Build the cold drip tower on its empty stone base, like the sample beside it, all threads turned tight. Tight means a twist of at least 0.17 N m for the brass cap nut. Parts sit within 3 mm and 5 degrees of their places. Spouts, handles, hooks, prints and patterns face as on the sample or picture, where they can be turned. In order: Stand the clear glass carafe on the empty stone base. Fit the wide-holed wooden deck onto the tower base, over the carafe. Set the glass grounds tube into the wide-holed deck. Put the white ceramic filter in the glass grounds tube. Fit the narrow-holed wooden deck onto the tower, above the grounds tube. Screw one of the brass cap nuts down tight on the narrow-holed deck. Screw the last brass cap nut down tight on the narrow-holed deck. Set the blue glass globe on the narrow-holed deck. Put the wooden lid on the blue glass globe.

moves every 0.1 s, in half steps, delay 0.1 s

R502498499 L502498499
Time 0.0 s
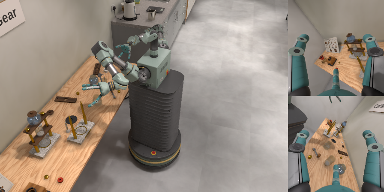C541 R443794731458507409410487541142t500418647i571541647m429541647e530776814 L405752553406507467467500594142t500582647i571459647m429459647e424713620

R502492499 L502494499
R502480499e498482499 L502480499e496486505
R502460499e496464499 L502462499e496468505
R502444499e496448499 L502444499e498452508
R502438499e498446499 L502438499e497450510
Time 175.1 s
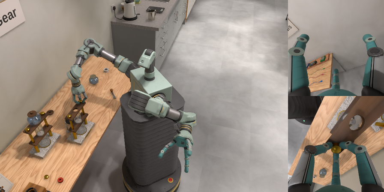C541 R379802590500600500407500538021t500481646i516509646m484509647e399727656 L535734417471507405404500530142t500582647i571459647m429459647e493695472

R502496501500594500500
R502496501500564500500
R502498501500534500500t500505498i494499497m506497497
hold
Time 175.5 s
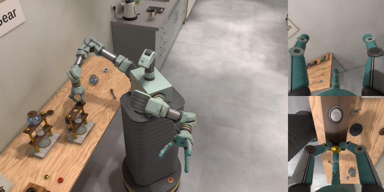C541 R379802590501600500440501580021t500481646i516509646m484509647e400722655 L535734417471507405404500530142t500582647i571459647m429459647e493695472

hold
Rm506496497
hold
R499496502500498500500t500502499i497499499m503498499
R499494502500496500500t500500501i500499500m501500500
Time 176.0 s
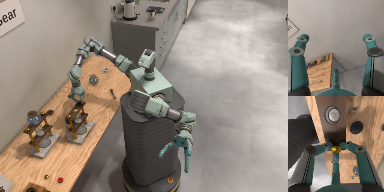C541 R379802590501600500442500581022t500481646i517510646m484509647e400722654 L535734417471507405404500530142t500582647i571459647m429459647e493695472

R499494502500492500500t500499500i501501500m499501500
R502494501499486502500t500498500i503502500m498502500
R502494501499472502500t500497499i504502500m497502499
R502496501500456500500t500496499i503502500
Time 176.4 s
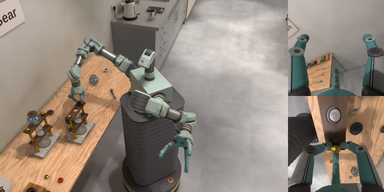C541 R379802590500600500435500576028t500478647i519511646m481511647e400723655 L535734417471507405404500530142t500582647i571459647m429459647e493695472

R501498502500430500500i501501500m498501500
R501498502500402500500t500498500i501501500m498502500
R503498503500378500500
R504498501500368500500
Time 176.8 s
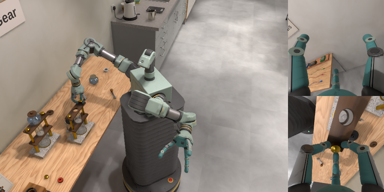C541 R379802590500600500405500533033t500475646i521512646m479513646e399728657 L535734417471507405404500530142t500582647i571459647m429459647e493695472

R502498501500366500500m499500500
R502498501498366499500
R502498501498366499500i501500500
R502498501500366500500
